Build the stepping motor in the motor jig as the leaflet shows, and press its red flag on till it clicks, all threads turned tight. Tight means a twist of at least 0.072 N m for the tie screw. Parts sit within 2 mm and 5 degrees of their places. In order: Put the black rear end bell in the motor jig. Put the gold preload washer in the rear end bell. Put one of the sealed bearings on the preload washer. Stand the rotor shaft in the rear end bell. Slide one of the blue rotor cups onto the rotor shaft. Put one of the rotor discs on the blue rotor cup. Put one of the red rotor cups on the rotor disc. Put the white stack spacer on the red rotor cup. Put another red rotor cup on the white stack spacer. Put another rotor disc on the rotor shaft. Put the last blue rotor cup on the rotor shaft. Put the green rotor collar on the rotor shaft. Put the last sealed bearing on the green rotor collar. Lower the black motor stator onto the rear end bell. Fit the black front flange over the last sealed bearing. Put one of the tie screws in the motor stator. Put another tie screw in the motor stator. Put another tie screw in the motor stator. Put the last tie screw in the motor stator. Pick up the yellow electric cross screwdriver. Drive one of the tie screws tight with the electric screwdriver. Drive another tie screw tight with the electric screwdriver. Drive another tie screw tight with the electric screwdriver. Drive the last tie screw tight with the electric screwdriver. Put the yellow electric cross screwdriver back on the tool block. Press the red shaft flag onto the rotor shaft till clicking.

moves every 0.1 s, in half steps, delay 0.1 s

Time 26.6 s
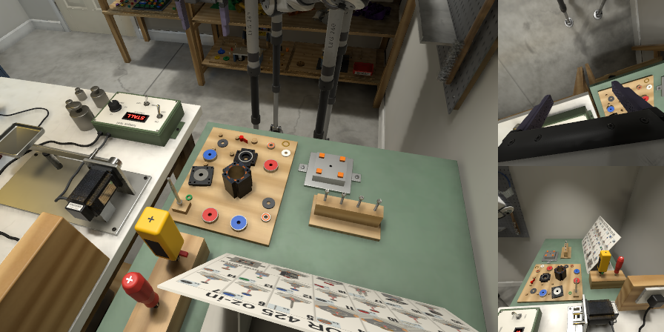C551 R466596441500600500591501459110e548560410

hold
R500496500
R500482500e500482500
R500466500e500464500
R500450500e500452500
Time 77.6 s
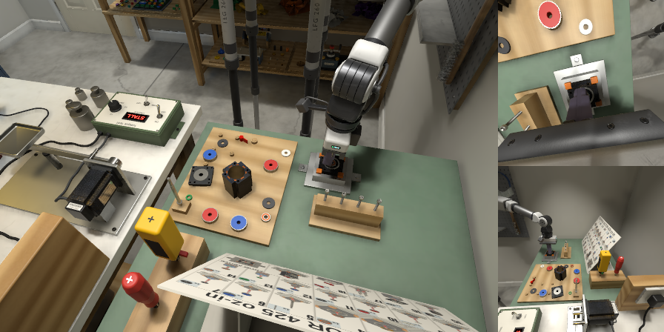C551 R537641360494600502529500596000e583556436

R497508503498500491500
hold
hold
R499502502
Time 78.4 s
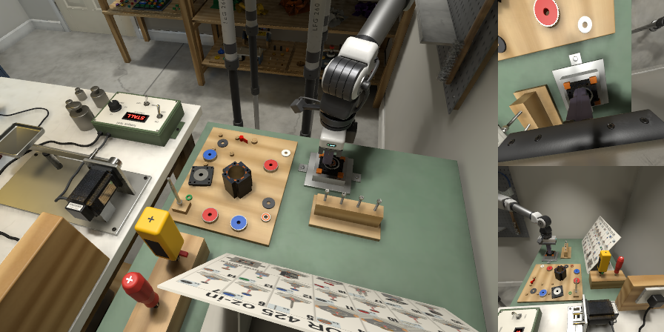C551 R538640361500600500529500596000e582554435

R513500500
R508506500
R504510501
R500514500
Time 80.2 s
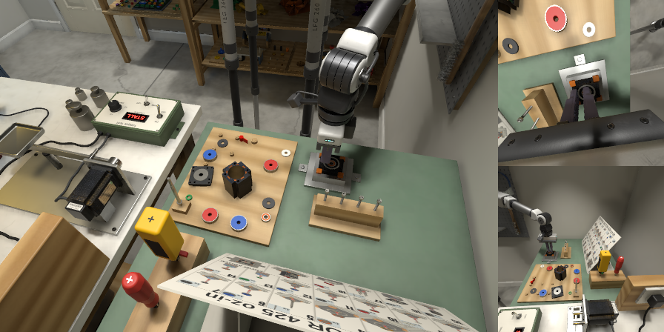C551 R533634359500600500529500596017e581551433

R390458470
R388462471
R388464469
R388466471
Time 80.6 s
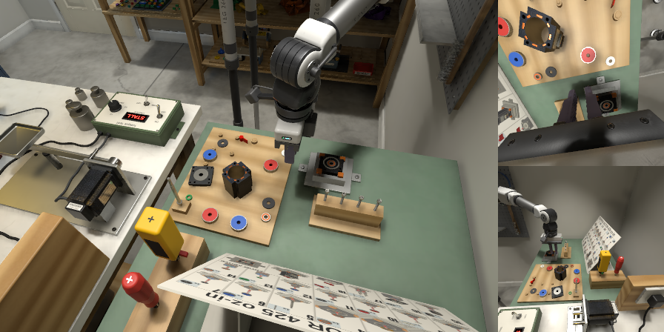C551 R511626353500600500529500596017e571547419

R388468471
R388470471
R388474469
R386476468
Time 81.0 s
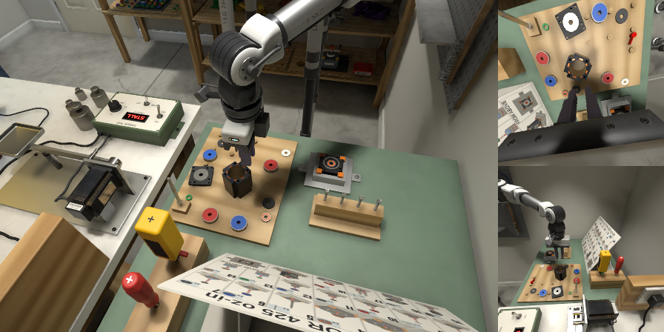C551 R488619348500600500529500596017e557545406

R386478468
R388480471
R393486473
R411496478
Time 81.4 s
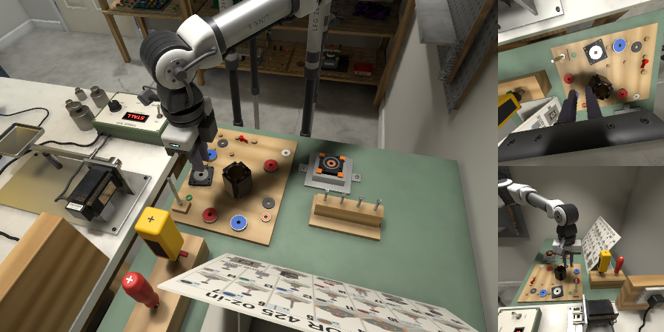C551 R465614342500600501529499596017e538545394

R432506482
R462514489
R483518495
hold
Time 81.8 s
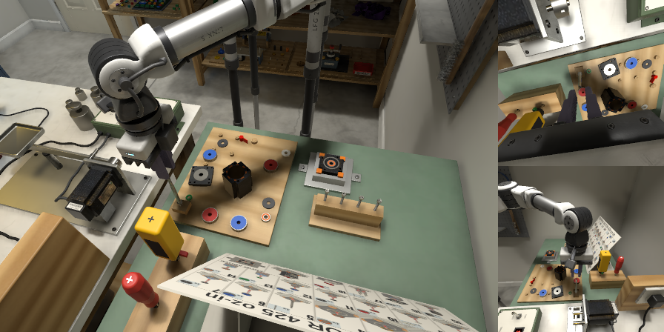C551 R450615338500600501529499596017e525547388

hold
R502500501
hold
hold
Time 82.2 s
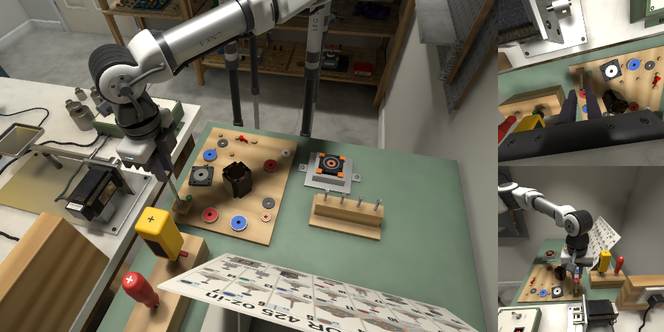C551 R450616338500600500529500596017e525548388

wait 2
R500512500
R500528500
R500554500
R500572500
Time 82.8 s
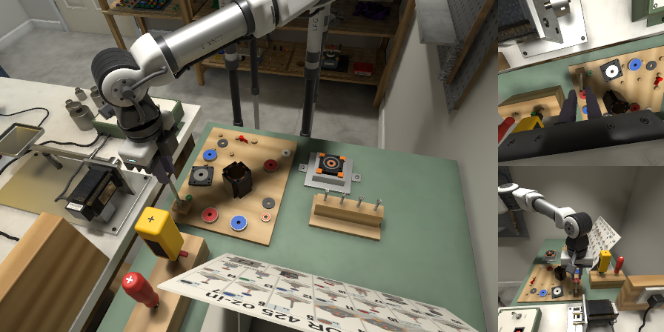C551 R450619338500600500529500596017e525549388

R502576501
R500566500
R500546500
R500528500
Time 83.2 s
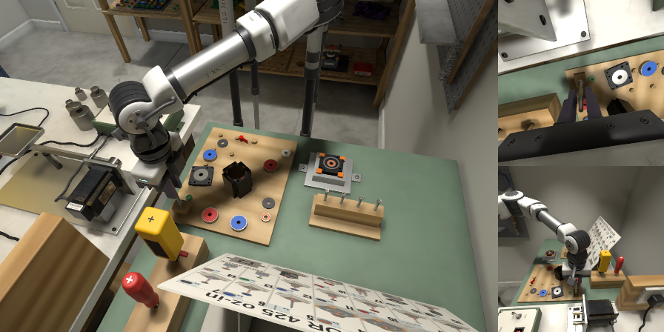C551 R450633338500600500529499596017e525556386

R501512498
R500506500
hold
R500500500500500500483
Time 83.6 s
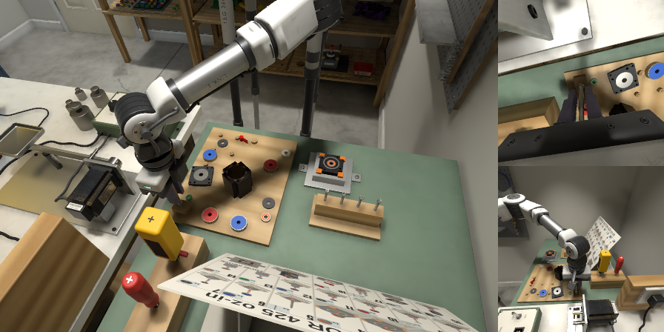C551 R450637338500600500529500596017e525558386

hold
hold
hold
hold
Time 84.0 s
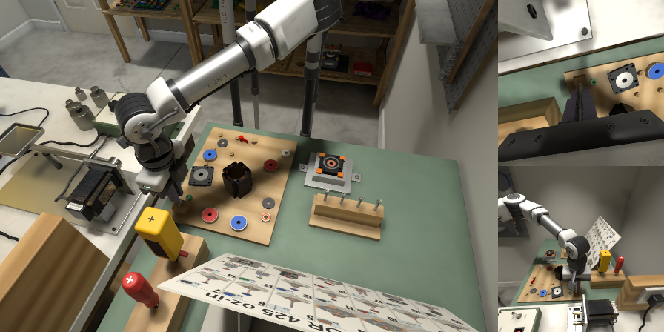C551 R450637338500600500529500596007e525558386

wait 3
R500488500
R502476501
R506454502
R515440505
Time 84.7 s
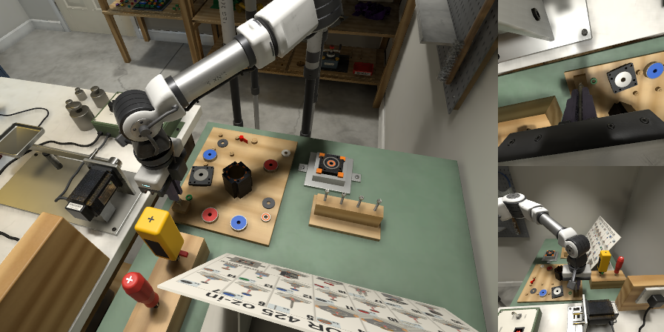C551 R450635338500600500529500596007e525557386

R543434511
R572440519
R593452523
R600466528
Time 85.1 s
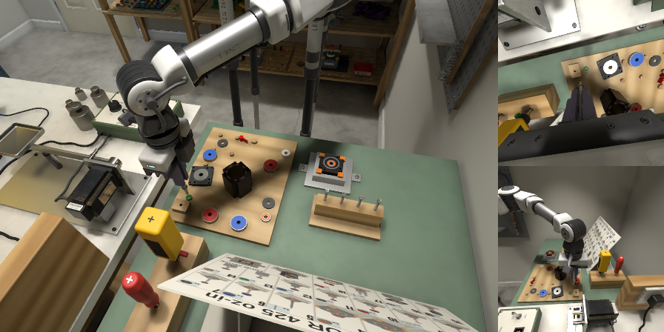C551 R458623340500600500529500596007e533550390

R604478529
R607484527
R607490527
R607496527
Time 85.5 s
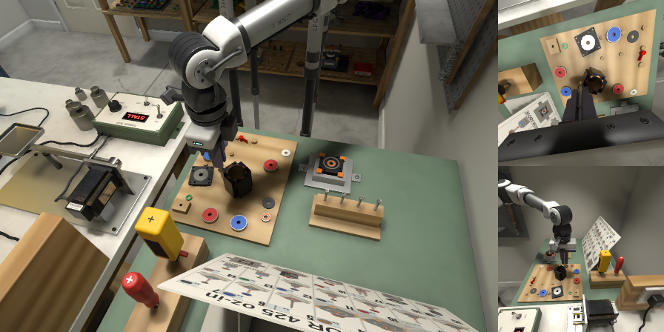C551 R479617345500600500529500596007e551545401

R606498529
R608500530
R608504530
R607508527
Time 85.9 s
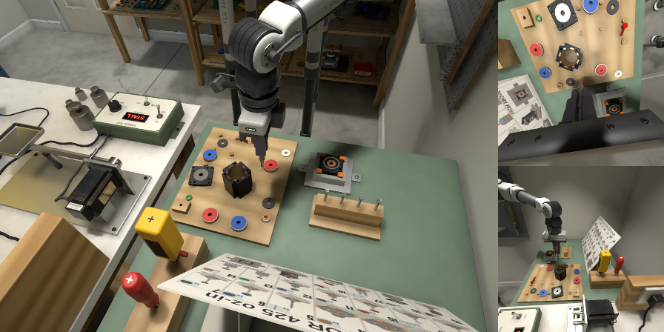C551 R501616351500600500529500596007e565544414

R607510527
R607512527
R603516526
R593520523
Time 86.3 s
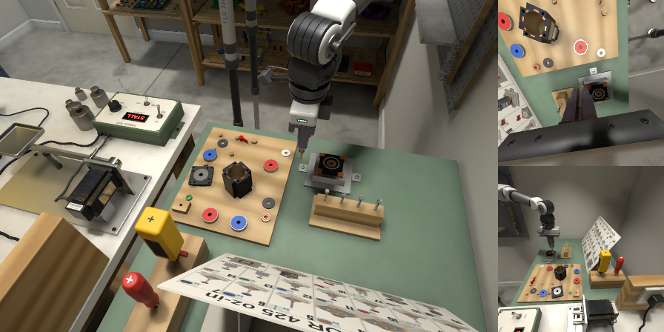C551 R523618356500600500529500596007e577545429

R572526519
R552528515
R527526508
R510520503
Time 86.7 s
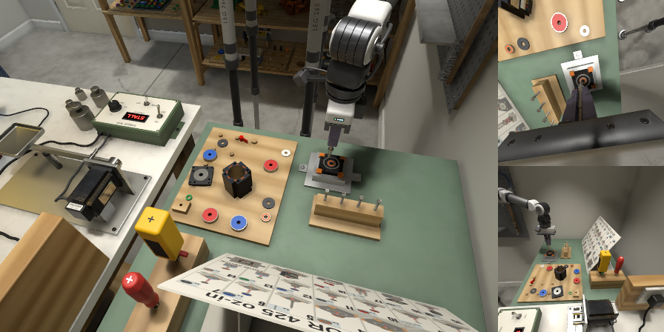C551 R539623360500600500529500596007e582548439

R501512498
hold
hold
hold
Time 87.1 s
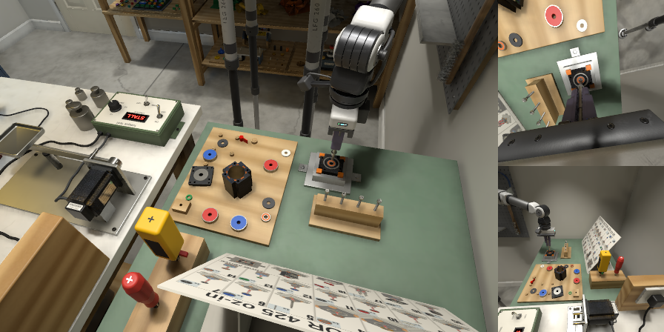C551 R540626360500600500529500596007e583549439

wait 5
R498510501
R498520501
R498528499e498504493
R500528500e500510494
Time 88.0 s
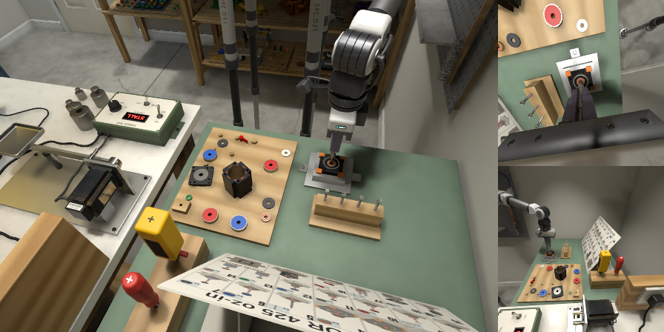C551 R540629361500600500529500596007e583550439

R502524501e501510496
R502518501
R500508500
hold
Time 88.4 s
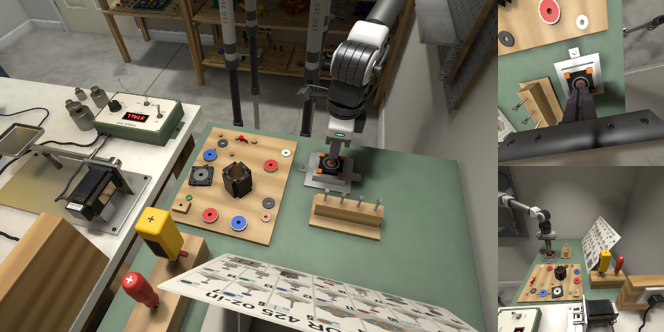C551 R540633361500600500529500596007e583552438

hold
R500506500
R500512500
R500514500
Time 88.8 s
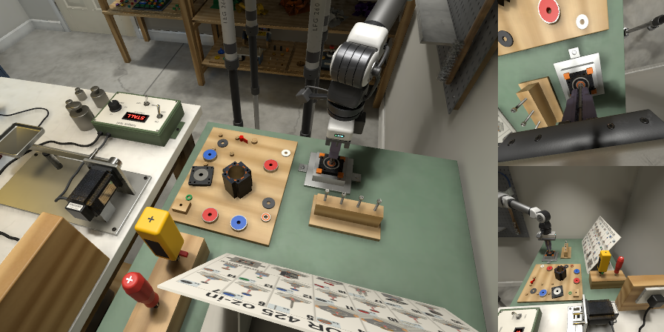C551 R540634361500600500529500596007e583552438

R498512499
hold
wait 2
R500502500499500502515
hold
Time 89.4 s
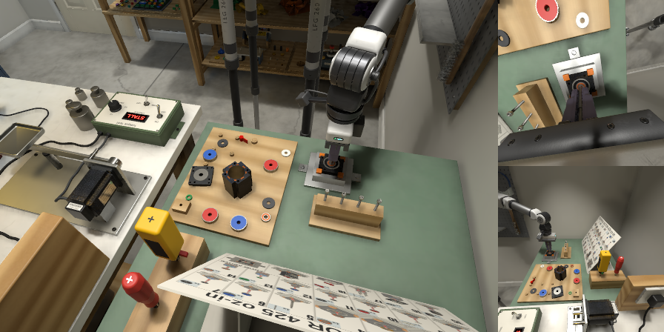C551 R540636361501600500529500596007e583553437

hold
hold
hold
hold
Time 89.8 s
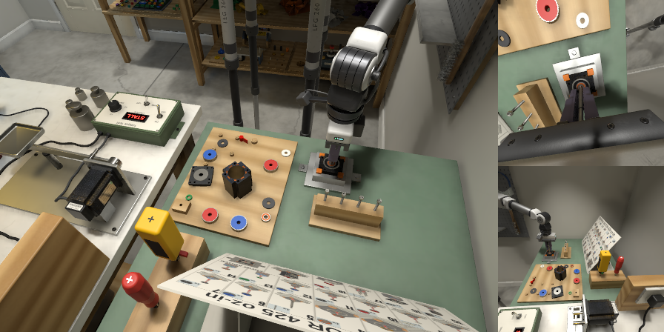C551 R540636361500600500529500596018e583553437

hold
hold
R500488500
R500472500
R500448500
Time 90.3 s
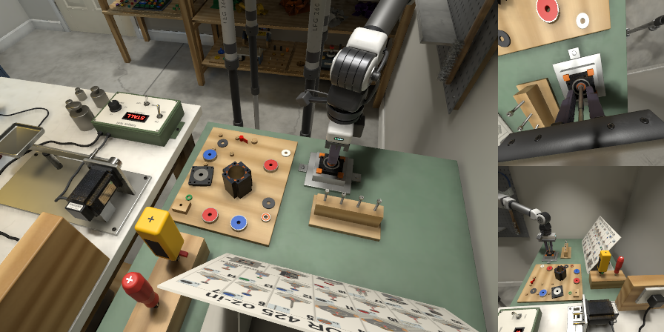C551 R540635360500600500529500596022e583553438

R500428500
R500420500
R496428499502500501525
R481448488
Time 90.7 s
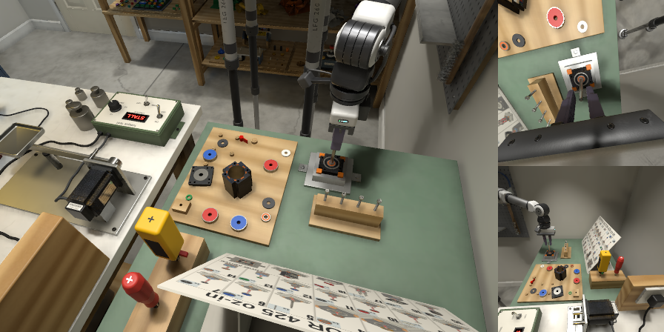C551 R540622360500600499529501596022e582547440

R461470476
R437492460
R419508449
R407520441
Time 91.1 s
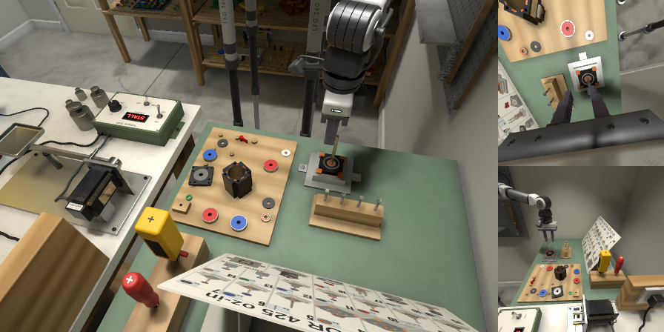C551 R533615356500600500529500596039e579543434

R406526439498500499500
R405532441
R407536441
R407540441
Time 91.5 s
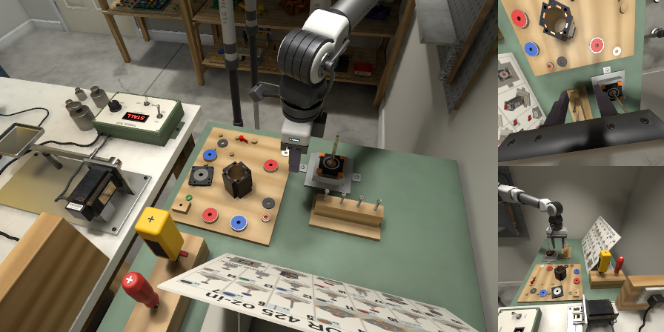C551 R514620344500600500529500596047e568547416

R409542442
R412546445
R417546448
R431546459
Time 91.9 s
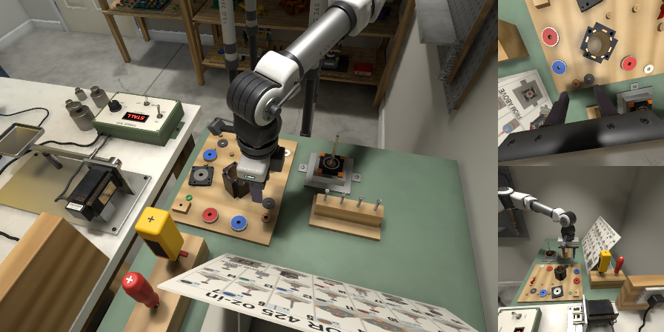C551 R495629333500600500529500596047e554554400

R449544468
R472536481
R490526493
R501514498
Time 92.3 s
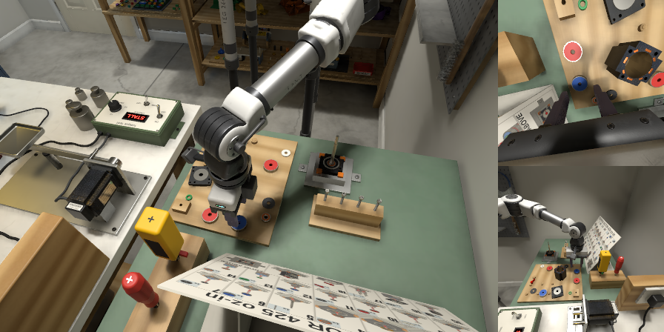C551 R484638326500600500529500596047e543560392

hold
R500500500
hold
hold
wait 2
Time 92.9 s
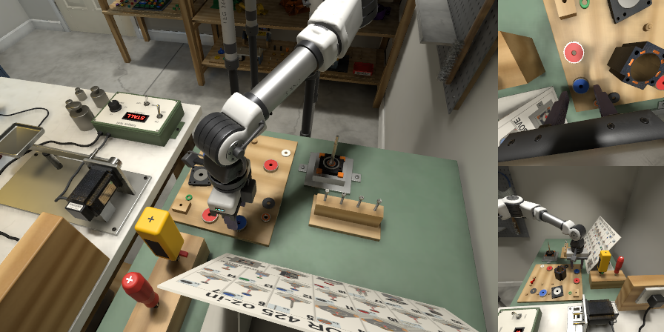C551 R483639326500600500529500596047e543561392

R500510500
R500518500
R501530498
R501534498
R500532500
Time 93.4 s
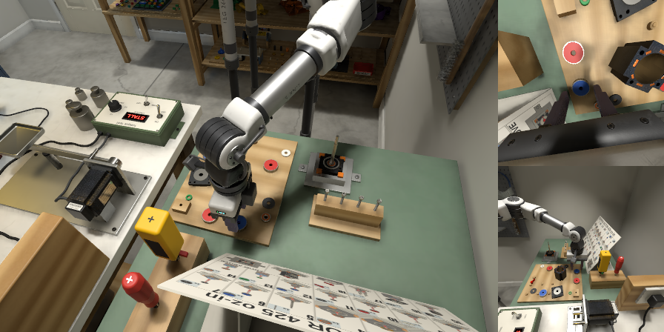C551 R484643326500600500529500596047e543563392

R499522502
R500510500
hold
hold
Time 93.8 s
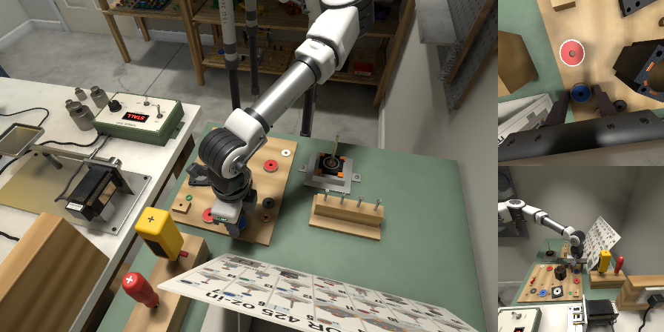C551 R484647326500600500529500596047e543565391

R500500500500500500486
hold
hold
hold
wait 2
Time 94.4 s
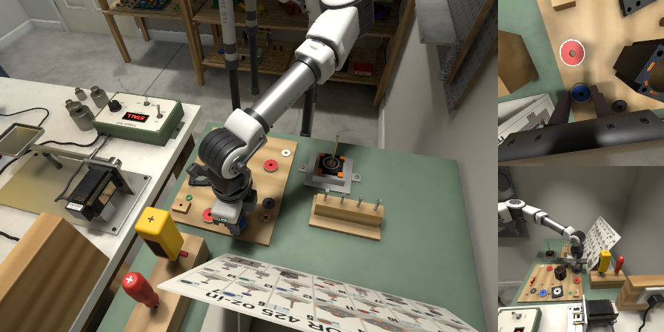C551 R484647326500600500529500596037e543565391

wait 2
R502488501
R505472504
R520450516
R538436534
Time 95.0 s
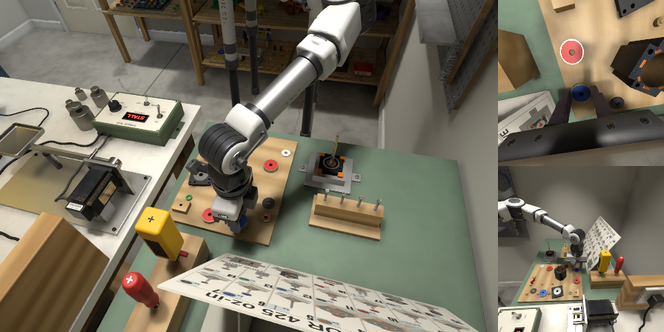C551 R484644326500600500529500596037e543564392

R558430551
R570432560
R576434566
R580438569
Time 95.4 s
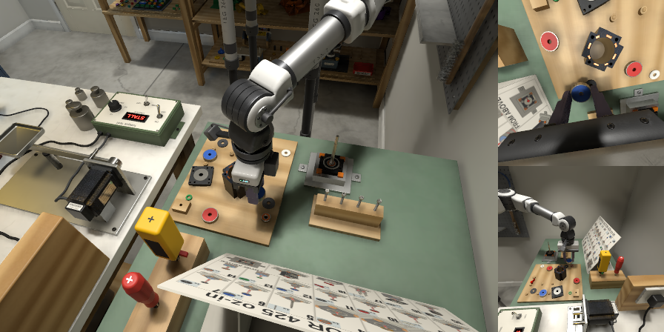C551 R496630337500600499529501596037e555554401

R581442570
R581444570
R581450572e561480589
R581456572e561498591
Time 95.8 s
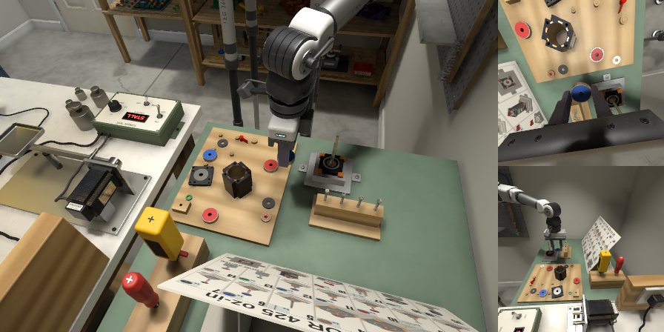C551 R513618351500600499529501596037e569545418

R573468563e551504582
R562480552
R540496533
R522508517
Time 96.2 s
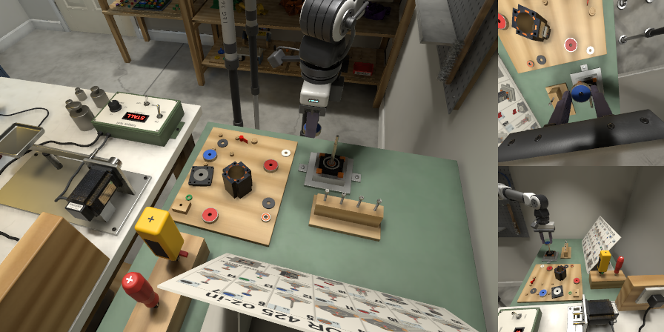C551 R526612361500600499529501596037e580545435

R508508507
hold
hold
hold
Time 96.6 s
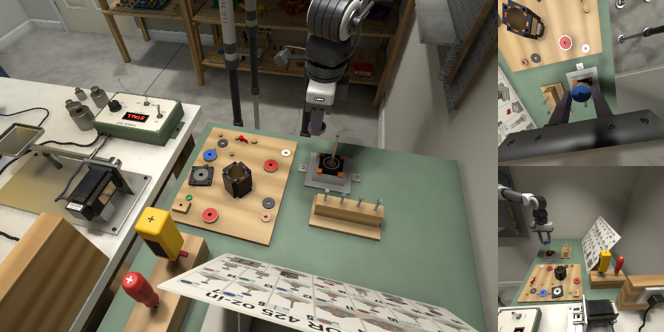C551 R529613364500600500529500596037e581545438

hold
hold
R500500500
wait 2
R511500497
R523500494
R538500490
R545500488
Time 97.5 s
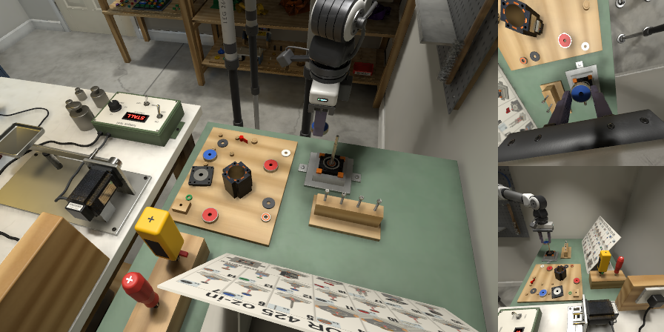C551 R531614363500600500529500596037e582546438

R543500488
R532502491
R518514495
R507530498
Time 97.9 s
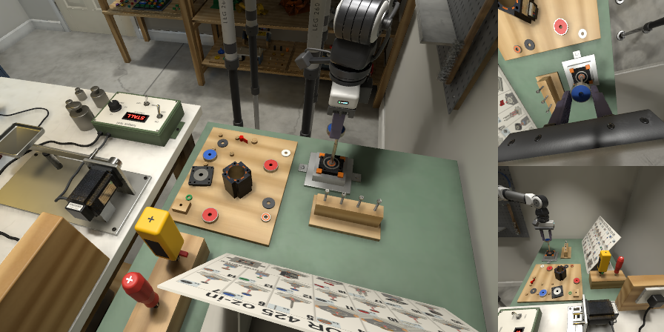C551 R539614361500600500529500596037e583547441

R501546498
R500558500
R500570500
R499576502
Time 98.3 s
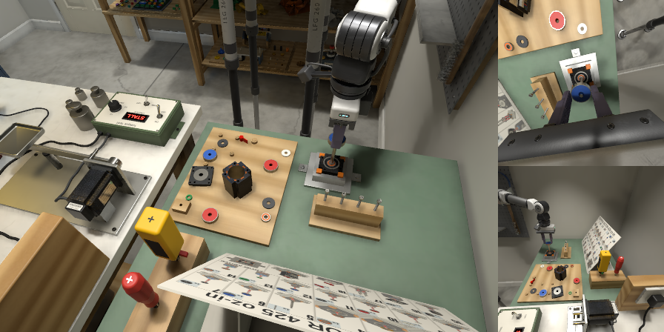C551 R540622361500600500529500596037e584551440

R500570500
R500556500
R500536500
R499522502
